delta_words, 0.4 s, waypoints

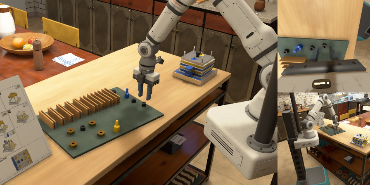R 65 714 1291, -1 100 0, 77 1 -63, 34. Base. Camera 775, 3 48 88, 100 -5 0

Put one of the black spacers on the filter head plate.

R left 1 down 36 near 4 B500500500
